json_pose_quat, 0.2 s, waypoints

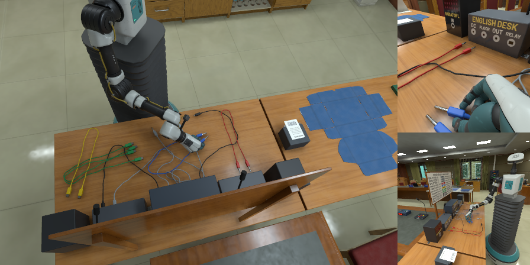R 530 -255 14, 24 57 -79, 92 -39 0, 6, tips 16 32 125, 15 63 125, 7 43 74, -10 40 66, -22 39 59. Base. Camera 650 -812 1231, -11 44 -89, 91 40 8
{"arm": {"position": [0.530, -0.255, 0.014], "rotation": [0.181, -0.787, -0.522, -0.274], "gripper": 0.006, "thumb": [0.016, 0.032, 0.125], "index": [0.015, 0.063, 0.125], "middle": [0.007, 0.043, 0.074], "ring": [-0.010, 0.040, 0.066], "little": [-0.022, 0.039, 0.059]}, "base": [0.000, 0.000, 0.000]}

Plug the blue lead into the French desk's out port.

{"arm": {"position": [0.530, -0.255, 0.013], "rotation": [0.180, -0.788, -0.522, -0.273], "gripper": 0.000, "thumb": [0.015, 0.037, 0.124], "index": [0.016, 0.057, 0.126], "middle": [0.006, 0.043, 0.075], "little": [-0.021, 0.039, 0.059]}}
